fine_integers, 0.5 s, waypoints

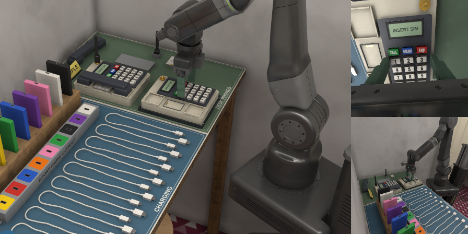R 428 26 56, 0 0 -100, 38 -93 0, 77. Base. Camera -466 1027 1013, 53 -57 -63, -71 -70 3
42786,2580,5618,-30823,-6034,-7,7657,0,0,0

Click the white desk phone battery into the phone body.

55908,-6598,6013,-30834,-6039,-59,5956,11,1,0
